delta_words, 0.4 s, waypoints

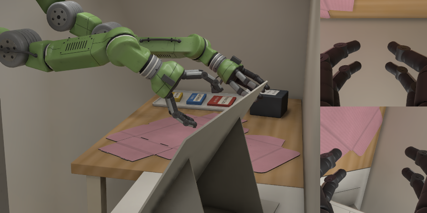R 110 306 1194, 81 59 6, 58 -81 12, 93, tips 18 -55 146, 18 54 146, -18 54 146, -18 -54 146. L 311 341 1479, 77 49 -41, 45 6 89, 40, tips 18 28 146, 18 -28 147, -18 -28 147, -18 28 147. Base. Camera 464, 0 25 97, 100 0 0

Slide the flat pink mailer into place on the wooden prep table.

R left 80 down 80 away 30 tipnear 22 ccw 18 tipleft 28 close 1t500500500i500500500m500500500r500500500 L left 22 down 62 away 56 tipaway 20 cw 2 tipleft 15 open 1t500501500i500499500m500499500r500501500 B500500500
